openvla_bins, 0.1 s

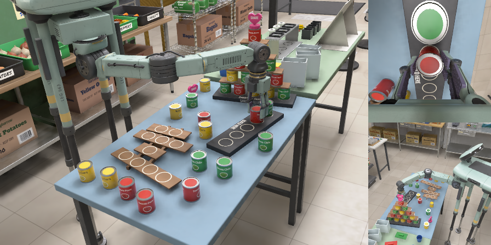R 292 -47 1492, 8 87 48, 72 28 -63, 52. Base. Camera 769, -8 -87 -48

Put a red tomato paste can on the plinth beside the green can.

128 128 128 128 128 128 162 128 128 128
